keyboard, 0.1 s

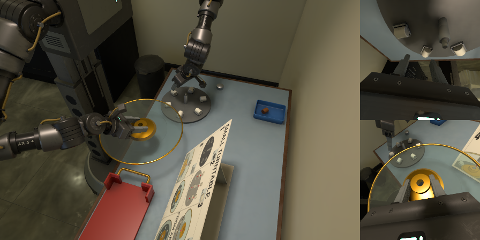R -173 751 640, 63 59 49, 61 0 -79, 48. L -32 815 938, -35 86 37, -71 2 -71, 52. Base. Camera 1665, -2 75 66, 100 3 0

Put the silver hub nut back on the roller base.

R> d1 w1 x12 L> d13 r2 w3 k1 q4 l2
